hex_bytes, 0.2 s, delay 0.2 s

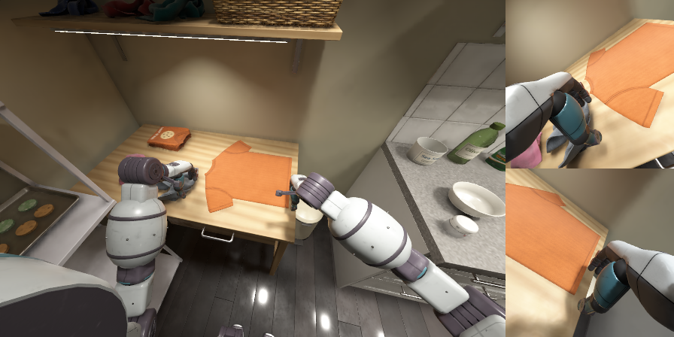R 176 630 396, 0 100 -1, 16 1 99, 75, tips 22 11 153, 30 106 155, 6 108 154. L -277 586 429, -1 100 0, -21 0 -98, 73, tips 22 -11 153, 30 -104 154, 6 -106 154. Base. Head 12 48. Camera 1507, 0 74 67, 100 0 0

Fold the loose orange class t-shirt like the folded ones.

83C7F98057E880880E78780682B8008007EC8008007D58008B982A83E8008008007998007BE8007FF83D7FF800831800800800800800800
